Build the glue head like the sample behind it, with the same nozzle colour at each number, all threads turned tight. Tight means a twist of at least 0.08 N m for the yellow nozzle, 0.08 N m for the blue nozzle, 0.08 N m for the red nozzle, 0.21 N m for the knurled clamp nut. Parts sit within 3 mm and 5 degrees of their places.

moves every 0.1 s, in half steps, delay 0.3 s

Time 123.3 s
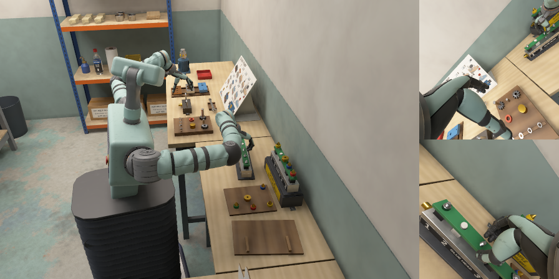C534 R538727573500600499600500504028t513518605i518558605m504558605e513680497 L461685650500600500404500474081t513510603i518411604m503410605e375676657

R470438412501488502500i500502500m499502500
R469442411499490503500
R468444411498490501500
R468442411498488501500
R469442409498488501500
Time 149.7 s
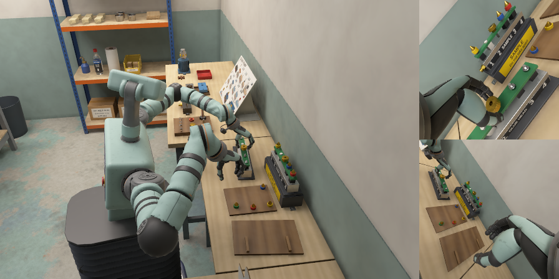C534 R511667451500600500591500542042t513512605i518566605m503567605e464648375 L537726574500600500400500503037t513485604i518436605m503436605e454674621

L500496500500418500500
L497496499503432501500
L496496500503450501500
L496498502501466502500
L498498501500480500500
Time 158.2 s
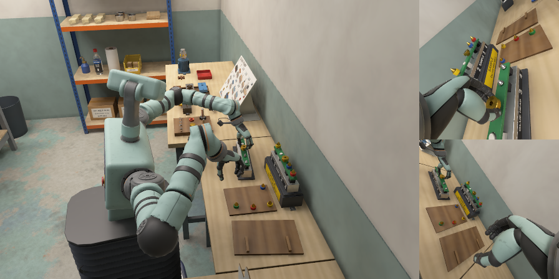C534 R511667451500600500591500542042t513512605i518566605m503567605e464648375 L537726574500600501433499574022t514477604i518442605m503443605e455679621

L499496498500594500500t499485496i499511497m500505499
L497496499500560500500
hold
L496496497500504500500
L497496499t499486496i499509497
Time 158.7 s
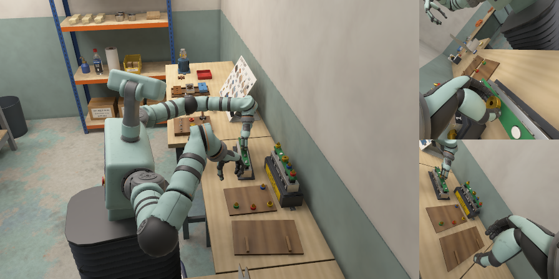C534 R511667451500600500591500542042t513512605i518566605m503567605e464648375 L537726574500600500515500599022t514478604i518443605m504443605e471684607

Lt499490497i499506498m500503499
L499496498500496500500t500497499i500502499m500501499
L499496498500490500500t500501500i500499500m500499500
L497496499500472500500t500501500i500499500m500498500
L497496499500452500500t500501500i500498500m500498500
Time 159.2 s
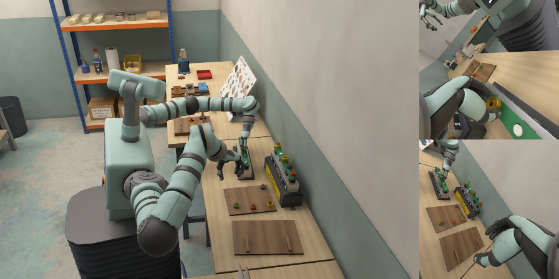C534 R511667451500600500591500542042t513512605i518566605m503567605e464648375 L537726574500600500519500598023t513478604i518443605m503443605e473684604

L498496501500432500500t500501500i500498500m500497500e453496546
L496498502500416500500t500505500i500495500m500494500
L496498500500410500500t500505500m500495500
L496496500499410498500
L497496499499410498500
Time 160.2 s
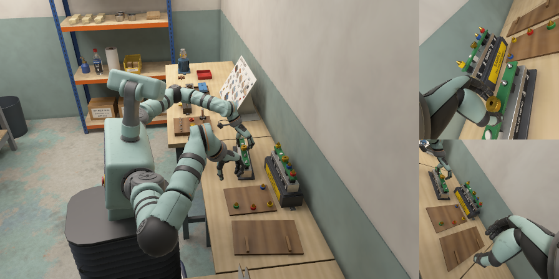C534 R511667451500600500591500542042t513512605i518566605m503567605e464648375 L537726574500600500410500544037t513485604i518436605m503436605e454676621

L500496500502408499500
L500496500503408501500
L498496501502414499500e555478452
L497496499502426499500
L498496501501442502500
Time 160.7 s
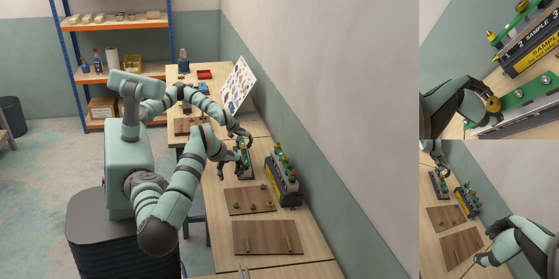C534 R511667451500600500591500542042t513512605i518566605m503567605e464648375 L537726574500600500408500461037t513485604i518436605m503436605e459671617

L498498501501458502500
L498498501500474500500
L497496499500486500500
hold
L496498502500498500500
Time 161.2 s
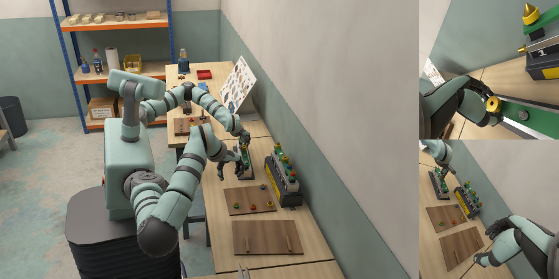C534 R511667451500600500591500542042t513512605i518566605m503567605e464647375 L537726574500600500443500418037t513485604i518436605m503436605e471666607

hold
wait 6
Lt500494500i499505500m500505500
hold
L498498501500502500500t500494500
Lt500495500i500504500m500505500
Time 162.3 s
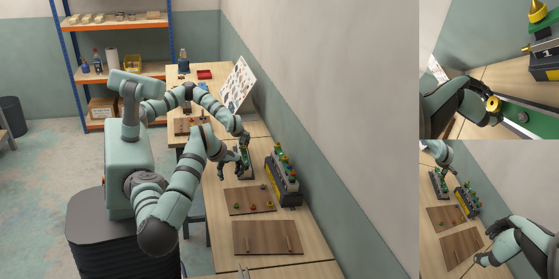C534 R511667451500600500591500542042t513512605i518566605m503567605e464647375 L537726574500600500447500415037t513485604i518436605m503436605e472666605

L498496501500502500500t500498500i500502500m500501500
L498496501500506500500t501492498i500505499m500502499
L498498501500512500500t501485496i500509498m500503499
L496496502500524500500t501484495i500510497m500504499
L496496502500554500500t501483495i500512497m500505499
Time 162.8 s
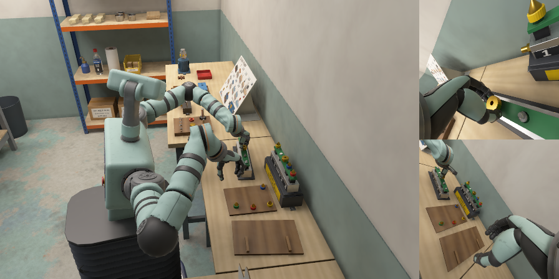C534 R511667451500600500591500542042t513512605i518566605m503567605e464647375 L537726574500600500446500416025t513479605i517441605m503443605e472666605

L498498501500584500500
L498498501499598498500
L498498501499600498500
L498498501500600500500
L498498501498600501500t502485496
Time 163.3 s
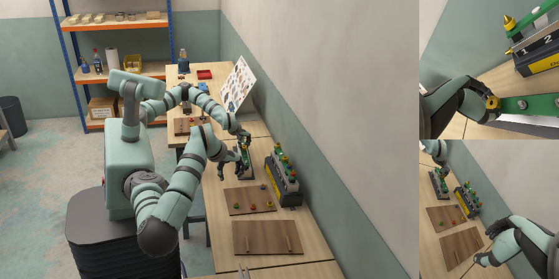C534 R511667451500600500591500542042t513512605i518566605m503567605e464647375 L537726574499600500417500444021t513477604i518442605m503444604e464670613

L498498501497600499500t502486496i499511497m501503499
L498496501497600499500t501487496
L498496501500600500500i499510497
L497498499500600500500t501488497
L497496499499602498500m500503499
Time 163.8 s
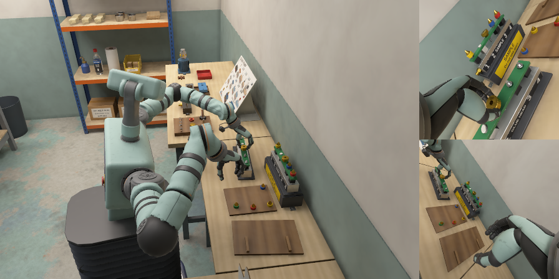C534 R511667451500600500591500542042t513512605i518566605m503567605e464647375 L537726574500600500406499535021t513477604i518442605m503444605e453675621

L497496499499602498500i500511497
L496496497500600500500t501487496i500512497m500504499
L496496497500594500500
L497496499500558500500
L496496500502520499500
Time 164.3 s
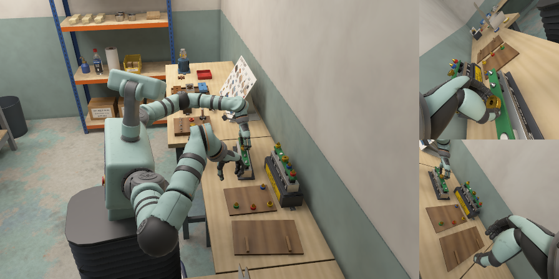C534 R511667451500600500591500542042t513512605i518566605m503567605e464647375 L538726575500600500475500597021t513477604i518442605m503444605e463683614

Li499510497m500502499
hold
Lt501490497i499507498
L496496500500496500500t501497500i500503500m500501500
L496496500500490500500t500501500i501500500m501500500
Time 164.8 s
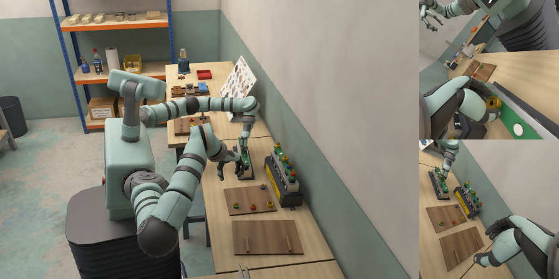C534 R511667451500600500591500542042t513512605i518566605m503567605e464647375 L538726574500600499520501598021t513477604i518443605m503444605e473684604

L496496500500472500500t500501500i501499500m500499500
L496496500500452500500t500501500i500498500m500498500
L496496502500432500500t501502500i500497500m500497500
L496498502500416500500t501505500i500494500m500494500
L498498501500410500500t501505500i500496500
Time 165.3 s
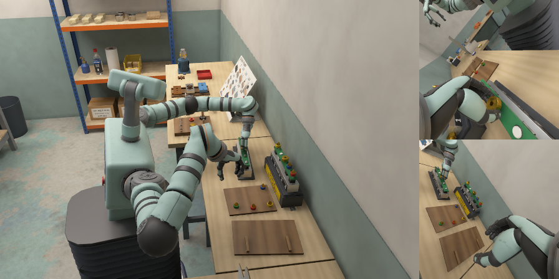C534 R511667451500600500591500542042t513512605i518566605m503567605e464647375 L537726574500600500509500600025t512480604i518442605m503444605e470684607

L498496501500408500500m500496500
L497496499499408498500
L497496499499410498500
L497496499499410498500
L497496499500410500500
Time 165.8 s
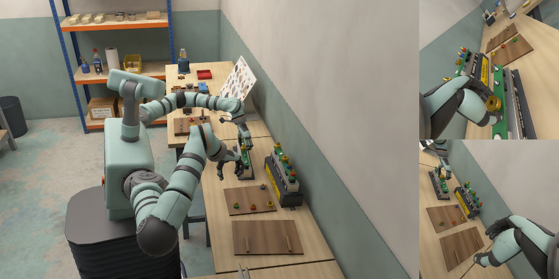C534 R511667451500600500591500542042t513512605i518566605m503567605e464647375 L537726575499600501437499578036t513485604i518436605m503437605e457681619

L498496501500408500500
L500496500499408498500
L500496500499408498500
L498496501500408500500e557480456
L498496501503416501500
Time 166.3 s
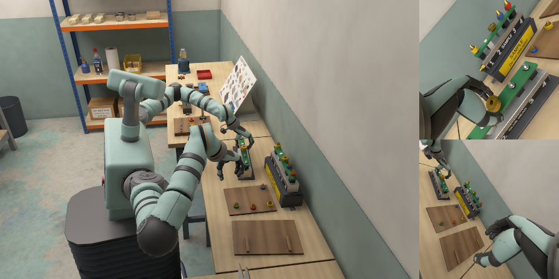C534 R511667451500600500591500542042t513512605i518566605m503567605e464647375 L537726575499600500400499503037t513485604i518436605m503436605e455673620

L499496498503426501500
L497498499503440501500
L498496501501456502500
L498496501500474500500
L496498500500486500500
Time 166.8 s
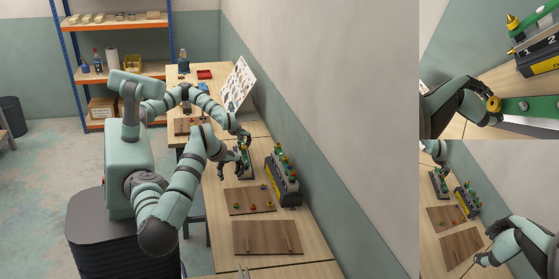C534 R511667451500600500591500542042t513512605i518566605m503567605e464648375 L537726574500600500429500430037t513485604i518436605m503436605e467668610

L496498502
hold
hold
Lt500496500i500503500m500502500
Lt500494500i500505500m500504500
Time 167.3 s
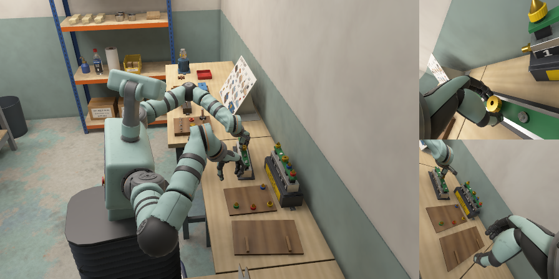C534 R511667451500600500591500542042t513512605i518566605m503567605e464648375 L537726574500600500447500415037t513485604i518436605m503436605e472666605

L498498501500502500500i500505500m500504500
Lt500495500i500505500m500504500
L498496501500502500500t500501500m500504500
L498496501500506500500t500497499m501500500
L496498502500512500500t501491498i499505499m500501500
L496498500499524498500t501484496i499509497m500502499
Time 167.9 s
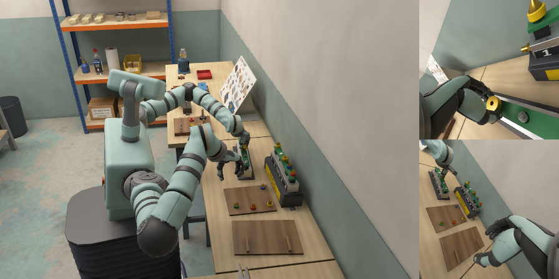C534 R511667451500600500591500542042t513512605i518566605m503567605e464648375 L537726574500600500446500416027t513481605i518441605m503441605e472666605

L496496502500554500500
L496498502500584500500t500484496i500511497m500503499
L497498504499598498500
L497496504497602499500t500484496i500513497m500504499
L499496503500602500500
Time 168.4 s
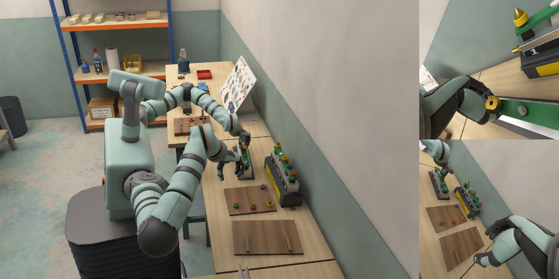C534 R511667450500600500591500542042t513512605i518566605m503567605e464648375 L537726574500600500428500430023t513478604i517442605m504443605e468669610

L499498503500600500500
L499498503497600499500
L499496503497600499500
L499496503499600498500t500487496i499511497
L500496500499600498500
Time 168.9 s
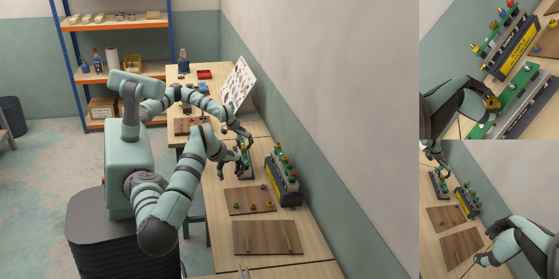C534 R511667451500600500591500542042t513512605i518566605m503567605e464648375 L537726574499600501402499517022t513477604i519442606m503443605e454674621

L500496500498600501500t500489497i499510497m500503499
L498496501498602501500
L497496499498602501500
L497496499500594500500t500488497i499511497
L497496499499558498500t500486496i499512497m501504499
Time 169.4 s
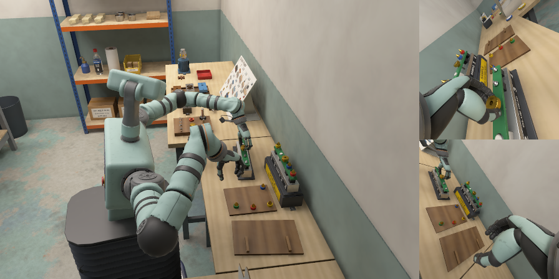C534 R511667451500600500591500542042t513512605i518566605m503567605e464648375 L537726575500600501456499590023t513478604i518442606m503443605e460682617

Lm501505499
Lt500485496
hold
Lt501489497i499508498m500503499
L497496499500498500500t500496499i500503499m500501499
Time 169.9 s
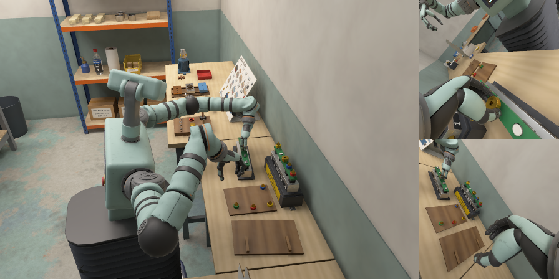C534 R511667451500600500591500542042t513512605i518566605m503567605e464648375 L537726574500600499519501598022t513478604i518443605m504443605e472684605

L497496499500492500500t500501500i500499500m500499500
L498496501500474500500t500501500i500499500
L498496501500452500500t500501500i500498500m500498500
L496496502500430500500t500502500i500498500m500497500
L496498502500416500500t500506500i500495500m500494500
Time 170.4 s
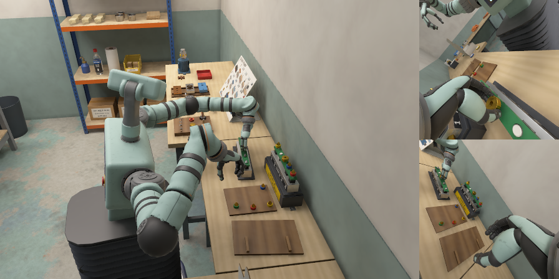C534 R511667451500600500591500542042t513512605i518566605m503567605e464648375 L537726574500600500516500599025t512479604i518442605m504442605e472684605

L496498502500410500500m500496500
L497498499500408500500m500497500
L497496499499410498500
L497496499499410498500i499500500
L497496499499410498500
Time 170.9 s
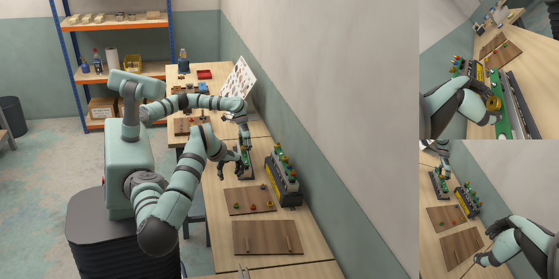C534 R511667451500600500591500542042t513512605i518566605m503567605e464648375 L537726575500600501452499588035t512484604i518437606m504437605e459683617

L497496499499410498500
L498496501500408500500
L500496500500408500500
L500498500499408498500
L498498501500408500500e554482459
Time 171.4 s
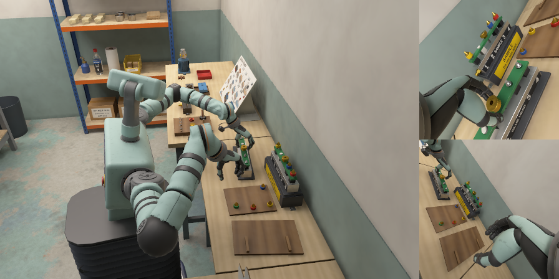C534 R511667451500600500591500542042t513512605i518566605m503567605e464648375 L537726574500600501402500520037t512486604i517436606m504436605e454675621

L498496501502414499500
L500494500503424501500
L497496499501442502500
L497496499501458502500
L498496501500474500500
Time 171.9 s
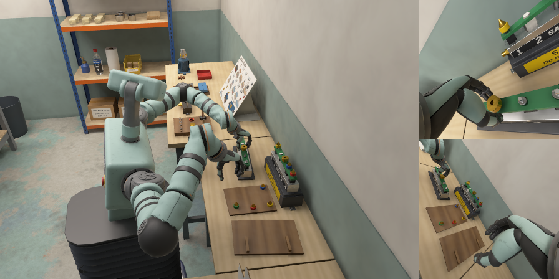C534 R511667451500600500591500542042t513512605i518566605m503567605e464648375 L537726575501600500420500440038t512486604i517436606m504436605e465670613

L496498502500486500500
L496498502
L498496501500498500500
hold
L497498499
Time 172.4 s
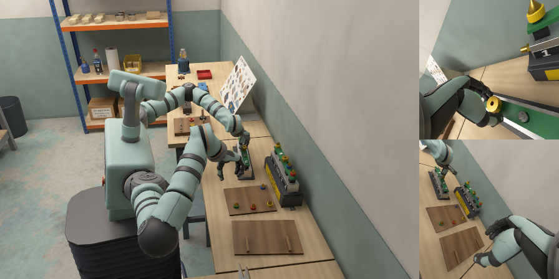C534 R511667451500600500591500542042t513512605i518566605m503567605e464648375 L537726574500600500446500416038t512486604i517436606m504436605e471667606

Lt501497500i500504500m500502500
Lt501495500i500506500m500505500
L498498501500502500500i500506500
Lt500495500i500505500m500505500
L496496502500502500500t500496500m500504500
Lt500499500m500501500
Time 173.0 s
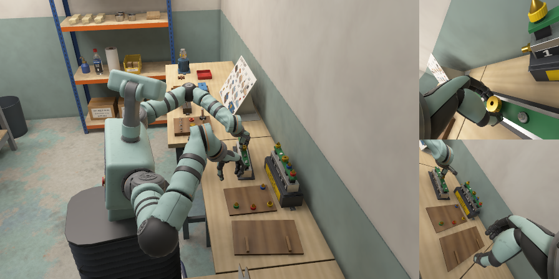C534 R511667451500600500591500542042t513512605i518566605m503567605e464648375 L537726574500600500447500415033t513484604i517439606m504438605e472667606

L498496501500504500500t500495499i500506499m500501500
L498496501500512500500t501488497i500510497m500502499
L496496500500524500500t501483495i500513496m500504498
L496498500500554500500
L498498501499586498500t501483495i499514496m500504499
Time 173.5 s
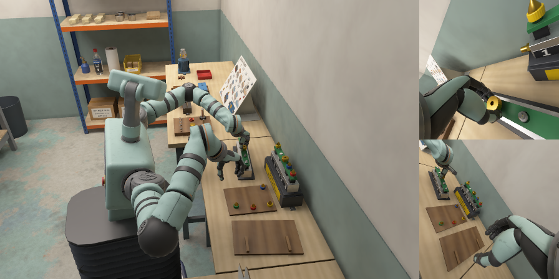C534 R511667451500600500591500542042t513512605i518566605m503567605e464648375 L537726574500600500445500417025t513480605i517443606m504443605e471667606

L498496501499598498500t501484496
L496498502500600500500
L498498501500600500500t501485496e452510534
L498498501497600499500t501488497i500513497
L497498499497600499500t501490497i500511497m500502499
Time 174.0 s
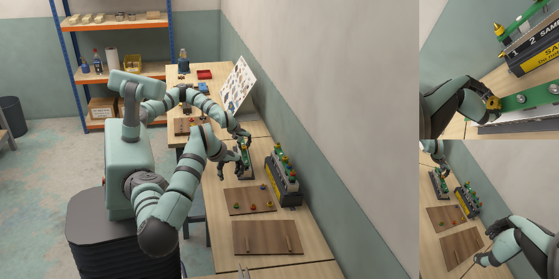C534 R511667451500600500591500542042t513512605i518566605m503567605e464648375 L537726574500600500408500461021t513478604i517443606m504445604e461673616

L498498501498600501500t501492498i500510498m500501500
L498498501498600501500t501494499i500509498
L497498499497600499500t500495499i500508498m500501500
L497498499499600498500
L497498499500602500500t500495499
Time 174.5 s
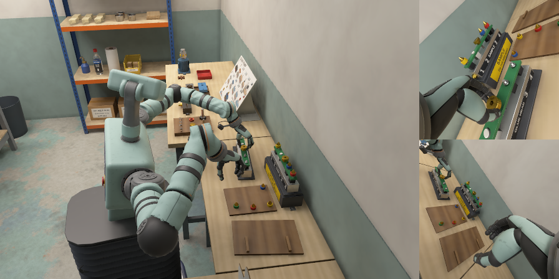C534 R511667451500600500591500542042t513512605i518566605m503567605e464648375 L537726575499600501415499552022t513478604i518443606m504444604e454677621

L496496500500600500500i499507498
L496496500500594500500t501495499m500501500
L496496500502558499500i499508498
L496496502502520499500t501494499i500509498
Lt501492498
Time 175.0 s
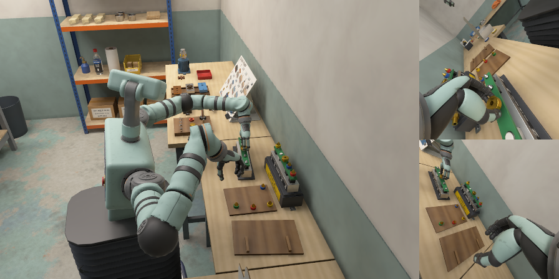C534 R511667451500600500591500542042t513512605i518566605m503567605e464648375 L538726574500600499493501600023t512478604i518443606m503444605e467684610

hold
Lt501494499i500506499
L496498502500496500500t500498500i500502500
L496498502500490500500t500501500i499500500m500499500
L496498502500472500500t500502500i500499500m500498500e483514517
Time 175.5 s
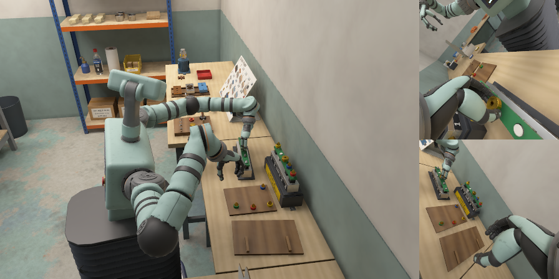C534 R511667451500600500591500542042t513512605i518566605m503567605e464648375 L538726574500600499520501598023t513479604i518443606m503444605e473684604

L496498502500452500500t500502500i500498500m500498500
L496496502500432500500t501503500i500497500m500497500
L496496502500416500500t501505500i500493499m500494500
L498496501500410500500t500504500i500495499
L497496499500408500500m500496500
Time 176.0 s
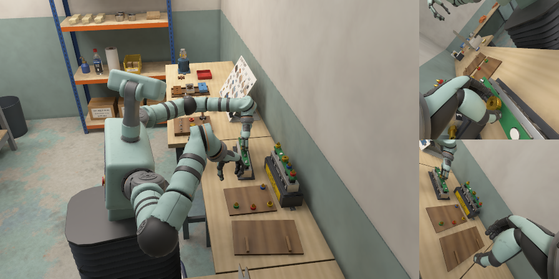C534 R511667451500600500591500542042t513512605i518566605m503567605e464648375 L538726574500600500498500600027t512481605i518441606m503442605e468686609

L497498499499410498500
L497496499499410498500
L497496499500410500500i500501500
L497496499499408498500
L497498499499408498500
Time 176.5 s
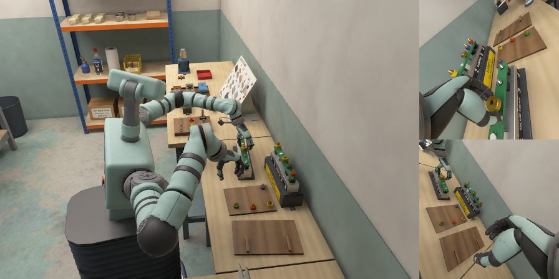C534 R511667451500600500591500542042t513512605i518566605m503567605e464648375 L537726575500600501425499566037t513485605i518435605m503436605e455682620

L500496500500408500500
L500496500500408500500
L499496498500410500500
L498496501502416499500
L498496501503424501500
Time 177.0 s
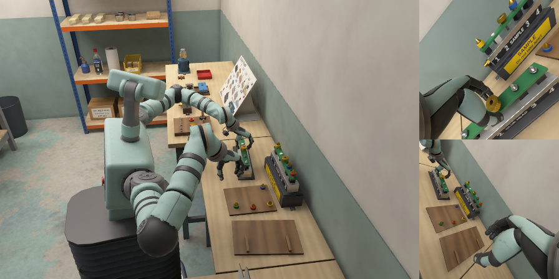C534 R511667451500600500591500542042t513512605i518566605m503567605e464648375 L537727574500600500401500485037t513485605i518436605m503436605e457675619

L498496501501440502500
L498498501500458500500
L496498502502474499500
L496498500501486502500
L498496501
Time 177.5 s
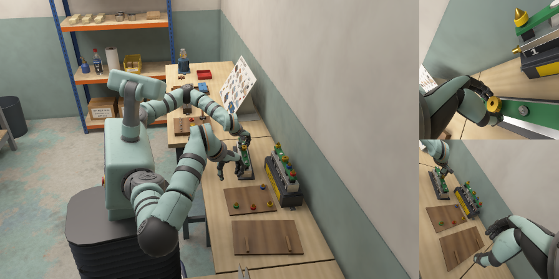C534 R511667451500600500591500542042t513512605i518566605m503567605e464648375 L537726574500600500436500423037t513485605i518436605m503436605e469671609

L498496501500498500500
hold
hold
Lt500497500i500503500m500503500
Lt500495500i500505500m500505500
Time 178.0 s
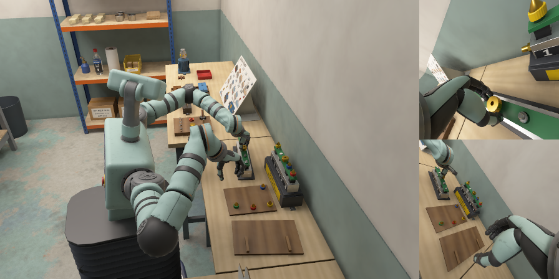C534 R511667451500600500591500542042t513512605i518566605m503567605e464648375 L537726574500600500447500415037t513485605i518436605m503436605e471670606

L497498499500502500500t500495500i500505500
Lt500495500i500505500m500505500
L498496501500502500500t500498500i500502500m500502500
L498496501500506500500t500495499i500504499
L498498501500512500500t501491497i500506498m500501499
L496498502499524498500t501491498
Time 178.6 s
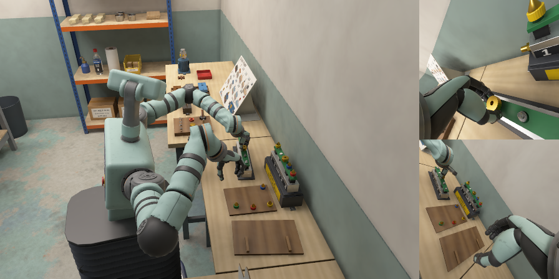C534 R511667451500600500591500542042t513512605i518566605m503567605e464648375 L537726574500600500446500416027t513481605i518441606m503442605e472670606

L496496502499554498500t500490498i500507499m500503500
L496496502500584500500t500489498i499507499m500503500
L497498504500598500500t500488497i499509498m500503499
L499498503498602501500t500486496i499510497m500504498
L499498503498602501500t500485496i500512497
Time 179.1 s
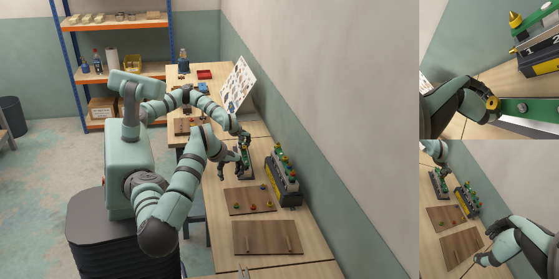C534 R511667450500600500591500542042t513512605i518566605m503567605e464648375 L537726574500600500423500437023t514479604i518442605m503443605e467672611

L498498501499600498500t500484496m501504499
L498498501499600498500t500484495
L499496503497600499500
L498496501497600499500
L500498500498600501500t500485496
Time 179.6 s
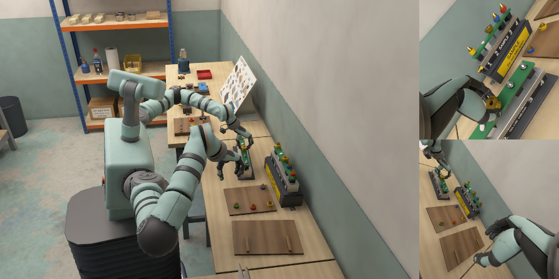C534 R511667451500600500591500542042t513512605i518566605m503567605e464648375 L537727574499600501404499526022t514478604i518443605m503444605e454678621

L499496498500600500500
L497496499499600498500t499487497
L497496499500600500500
L497496499500594500500t500488497i499510498m500504499
L497496499500558500500t500489497i499509498m500503499
